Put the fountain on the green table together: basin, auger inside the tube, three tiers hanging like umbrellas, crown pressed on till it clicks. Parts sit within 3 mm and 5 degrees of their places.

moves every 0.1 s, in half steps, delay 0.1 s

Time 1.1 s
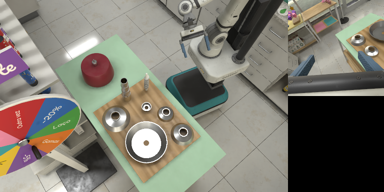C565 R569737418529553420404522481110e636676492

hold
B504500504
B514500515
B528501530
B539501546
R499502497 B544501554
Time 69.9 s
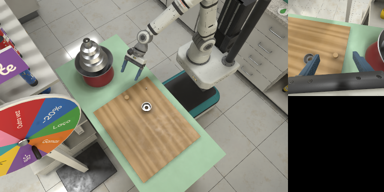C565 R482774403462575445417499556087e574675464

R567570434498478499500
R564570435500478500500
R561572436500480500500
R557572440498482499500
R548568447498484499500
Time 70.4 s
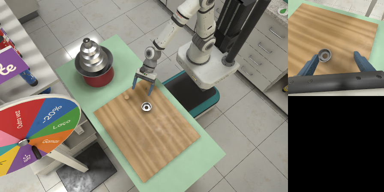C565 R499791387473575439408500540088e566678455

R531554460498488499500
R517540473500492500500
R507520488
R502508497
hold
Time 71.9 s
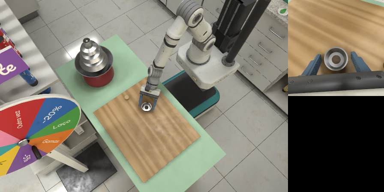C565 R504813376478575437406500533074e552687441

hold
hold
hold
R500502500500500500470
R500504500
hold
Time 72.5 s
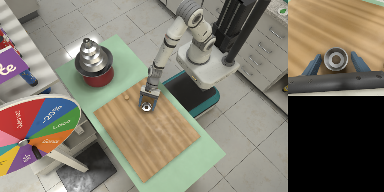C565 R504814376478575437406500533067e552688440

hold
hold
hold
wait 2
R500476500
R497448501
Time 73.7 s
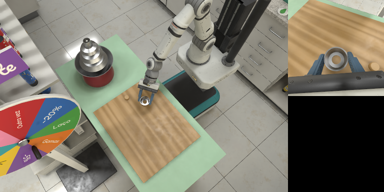C565 R500794379476575438406500535056e563680451

R450400541500514500500
R447402546501516498500
R444406547501516498500
R439410551500516500500
R435414551500518500500
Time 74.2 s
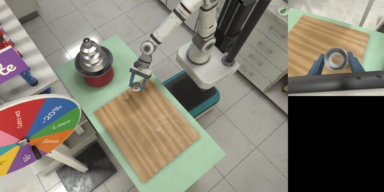C565 R486767390469574441412500547056e575675463

R433416554500518500500
R430418555500518500500
R428422558502518501500
R424426561502518501500
R424432563499518502500
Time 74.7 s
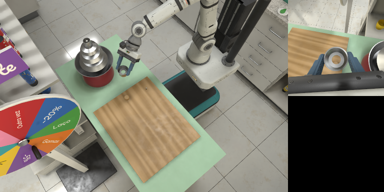C565 R470748402461574446419500559056e576675465

R421436563499518502500
R417440566500518500500
R416444568500518500500
R412452570500518500500
R412458570501518503500
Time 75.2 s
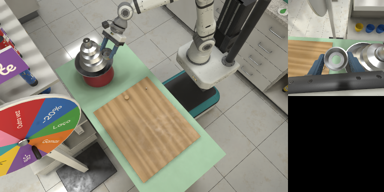C565 R448731420452574453430501572056e565677467

R411468572501518503500
R411478572499518502500
R423490564500514500500
R438502550500512500500
R463514530
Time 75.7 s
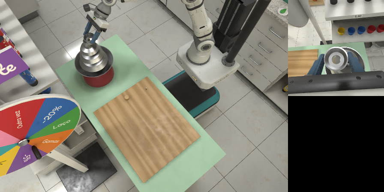C565 R427726437446574460441500580056e550683469

R483518514
R495516504
hold
hold
hold
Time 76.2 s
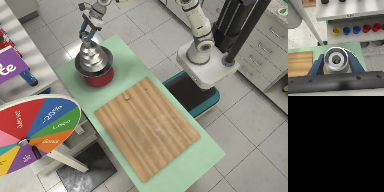C565 R423729440445574461442500582056e548684469

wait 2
R502502501
R502506501
R500510500
R500514500
R500518500
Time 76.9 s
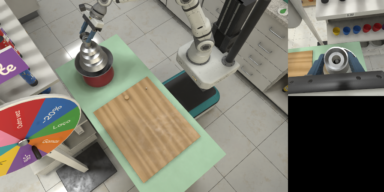C565 R423730440445574461442500582056e548684469

R500518500
R498516499
R497516496
R497520496
R496524495
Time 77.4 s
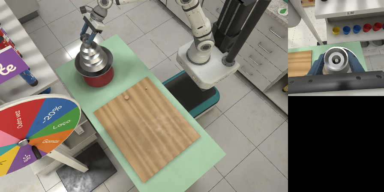C565 R423733440444573461443500582056e548684469

R496524495
hold
hold
R498512499
R502500501
R502492501
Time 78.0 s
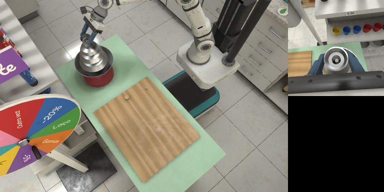C565 R423734440444573461442500582056e548684469

R502486501
R502484501
hold
hold
hold
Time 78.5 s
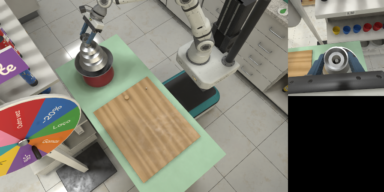C565 R423732440445574461442500582056e548684469

R502502501
R502508501
R502508501
R502502501499500502528
hold
hold
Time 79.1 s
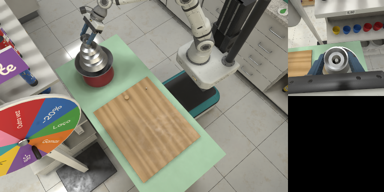C565 R423734440445574461442500582056e548684469

R503498502
R503498502
R510490506
R516480512
R527464517
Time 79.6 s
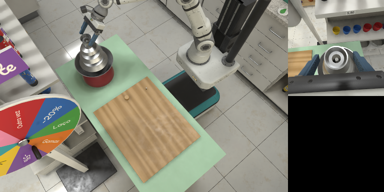C565 R424733440445574461442500582084e549683469

R535452524
R544440532
R551432536
R553432537
R547440531
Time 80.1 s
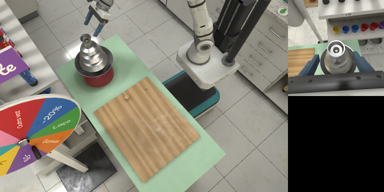C565 R433720447445573461442500582084e559679471

R535454524501500498500
R523468515
R511484509
hold
hold
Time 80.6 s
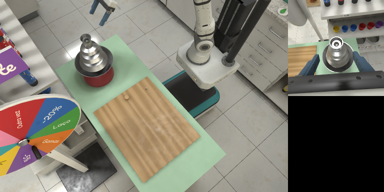C565 R441710452445574461443500582084e566677473

R500500500
hold
hold
hold
hold
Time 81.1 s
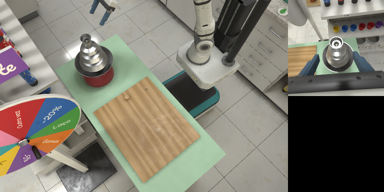C565 R441710452445574461443500582084e566677473

hold
hold
hold
hold
hold
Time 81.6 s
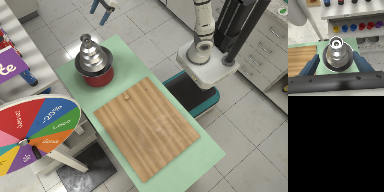C565 R441710452445574461443500582084e566677473

done
